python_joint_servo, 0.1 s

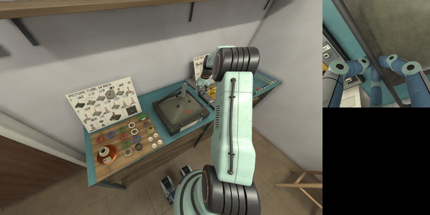R joints 38 40 74 8 58 -76, 455 -371 159, 0 1 -100, 83 56 1, 7, tips 0 -11 146, 10 6 147, -10 6 146. Torso joints 236. Base. Camera 43 174 739, 56 -29 -77, -46 -89 0
arm.servo_j([0.672, 0.703, 1.299, 0.131, 1.021, -1.331])
arm.gripper.move(0.007)
arm.move_thumb(0.000, -0.011, 0.146)
arm.move_index(0.010, 0.006, 0.147)
arm.move_middle(-0.010, 0.006, 0.146)
torso.move(0.236)
base.move(0.000, 0.000, 0.000)

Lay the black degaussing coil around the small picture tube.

arm.servo_j([0.674, 0.747, 1.301, 0.134, 0.969, -1.338])
arm.gripper.move(0.006)
arm.move_index(0.009, 0.005, 0.146)
arm.move_middle(-0.009, 0.005, 0.147)
